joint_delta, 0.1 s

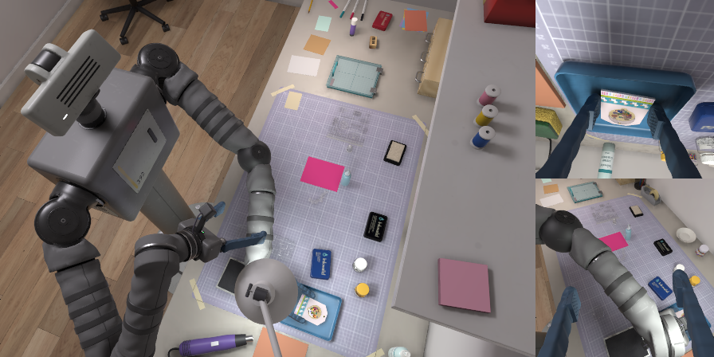R joints 58 46 -29 139 -126 103 -28, 414 -87 386, 34 65 -68, 93 -32 17, 124. L joints 65 -12 -93 59 55 -82 102, 619 -179 24, 58 -5 -81, 8 100 0, 65. Camera 628 -320 1262, -20 38 -90, 94 34 -6

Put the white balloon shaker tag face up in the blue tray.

R499500500500500500500500 L499499499497500501499511
